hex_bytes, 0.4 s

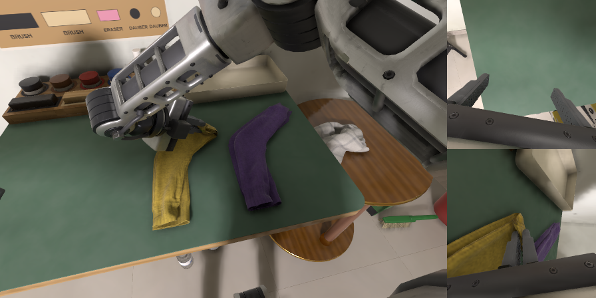R -59 339 377, 52 64 57, 43 -77 47, 6. L -378 261 161, 4 97 25, 99 0 -15, 110. Base. Head -15 48. Camera 1150, 0 74 67, 100 0 0

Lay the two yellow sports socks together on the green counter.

7FC7CC7FE7AE80180CCF6800800800800800800003800800800800800
